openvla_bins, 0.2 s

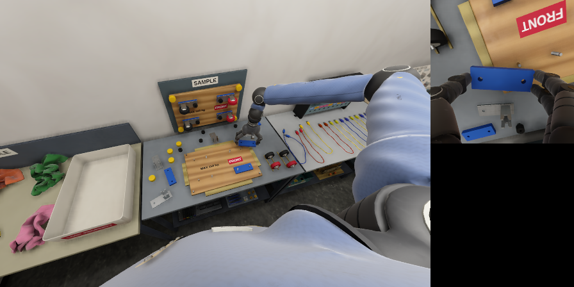R 223 -10 997, 0 60 80, -100 -8 6, 115, tips 0 -70 177, 15 68 178, -15 68 178. Camera 865, 0 -61 -79

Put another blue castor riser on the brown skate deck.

95 137 119 128 105 101 167 128 128 128 128 128 128 128 128 128
